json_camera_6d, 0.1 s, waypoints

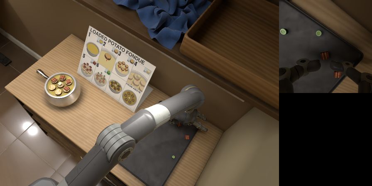R 215 157 1179, -2 51 86, 100 9 -3, 19, tips 0 -23 158, 30 125 157, 0 20 161, -30 125 157. Base. Camera 1923, 8 -49 -87
{"arm": {"position": [0.215, 0.157, 1.179], "rotation": [0.091, -0.857, 0.508, 0.996, 0.089, -0.028], "gripper": 0.019, "thumb": [0.000, -0.023, 0.158], "index": [0.030, 0.125, 0.157], "middle": [0.000, 0.020, 0.161], "ring": [-0.030, 0.125, 0.157]}, "base": [0.000, 0.000, 0.000]}

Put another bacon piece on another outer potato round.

{"arm": {"position": [0.216, 0.156, 1.182], "rotation": [0.102, -0.860, 0.501, 0.995, 0.093, -0.042], "gripper": 0.019, "thumb": [0.000, -0.022, 0.158], "index": [0.030, 0.125, 0.157], "middle": [0.000, 0.019, 0.160], "ring": [-0.030, 0.124, 0.157]}, "base": [0.001, 0.000, 0.000]}
